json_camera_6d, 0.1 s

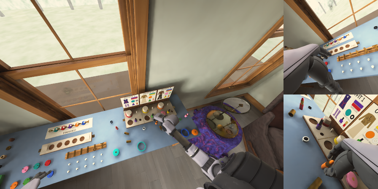R 140 255 880, 0 59 81, -72 -56 41, 30, tips 15 25 125, 23 70 125, 5 70 125, -11 40 66, -27 38 60. L -482 468 487, 0 59 81, 59 65 -47, 96, tips 15 12 123, 26 -105 124, 5 -106 125, -16 -106 122, -40 -102 103. Base. Camera 908, 0 -59 -81
{"right": {"position": [0.140, 0.255, 0.880], "rotation": [-0.697, 0.580, -0.423, -0.717, -0.562, 0.412], "gripper": 0.030, "thumb": [0.015, 0.025, 0.125], "index": [0.023, 0.070, 0.125], "middle": [0.005, 0.070, 0.125], "ring": [-0.011, 0.040, 0.066], "little": [-0.027, 0.038, 0.060]}, "left": {"position": [-0.482, 0.468, 0.487], "rotation": [0.807, -0.478, 0.348, 0.591, 0.652, -0.475], "gripper": 0.096, "thumb": [0.015, 0.012, 0.123], "index": [0.026, -0.105, 0.124], "middle": [0.005, -0.106, 0.125], "ring": [-0.016, -0.106, 0.122], "little": [-0.040, -0.102, 0.103]}, "base": [0.000, 0.000, 0.000]}

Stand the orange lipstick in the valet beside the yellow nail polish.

{"right": {"position": [0.140, 0.262, 0.890], "rotation": [-0.697, 0.581, -0.421, -0.717, -0.563, 0.411], "gripper": 0.020, "thumb": [0.015, 0.030, 0.125], "index": [0.023, 0.065, 0.125], "middle": [0.005, 0.065, 0.125], "ring": [-0.011, 0.040, 0.067], "little": [-0.027, 0.038, 0.059]}, "left": {"position": [-0.482, 0.468, 0.487], "rotation": [0.807, -0.478, 0.347, 0.591, 0.652, -0.475], "gripper": 0.096, "thumb": [0.015, 0.012, 0.123], "index": [0.026, -0.105, 0.124], "middle": [0.005, -0.106, 0.125], "ring": [-0.016, -0.106, 0.122], "little": [-0.040, -0.102, 0.103]}, "base": [0.000, 0.000, 0.000]}
